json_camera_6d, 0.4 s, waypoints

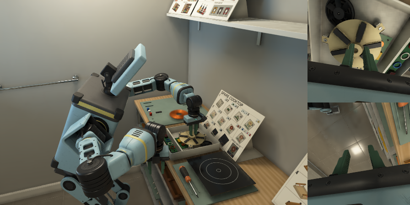R 12 305 1026, 3 90 43, 100 -4 0, 44. L 243 185 1413, 5 91 42, -93 19 -31, 22. Base. Camera 855, -4 -91 -42
{"right": {"position": [0.012, 0.305, 1.026], "rotation": [-0.015, -0.430, 0.903, 0.999, -0.038, -0.001], "gripper": 0.044}, "left": {"position": [0.243, 0.185, 1.413], "rotation": [0.363, 0.375, -0.853, -0.931, 0.193, -0.311], "gripper": 0.022}, "base": [0.000, 0.000, 0.000]}

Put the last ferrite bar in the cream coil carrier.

{"right": {"position": [0.012, 0.304, 1.027], "rotation": [-0.015, -0.428, 0.904, 0.999, -0.038, -0.001], "gripper": 0.044}, "left": {"position": [0.182, 0.128, 1.536], "rotation": [0.725, 0.260, -0.637, -0.687, 0.330, -0.648], "gripper": 0.022}, "base": [0.000, 0.000, 0.000]}
